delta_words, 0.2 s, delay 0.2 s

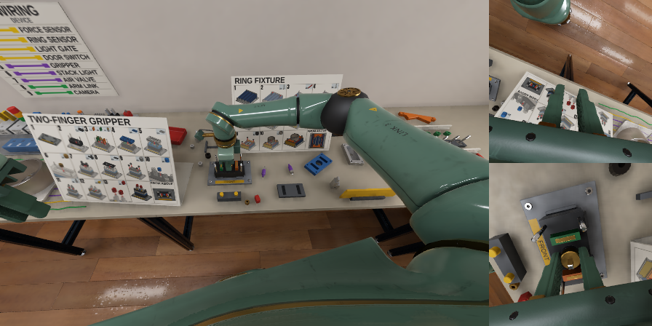R -59 490 368, 0 100 0, -4 0 100, 25. L -347 255 96, 0 100 0, -97 0 -24, 19. Base. Camera 550, 0 80 61, 100 0 0

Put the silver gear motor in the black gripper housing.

R down 7 close 25 L right 0 B500500500
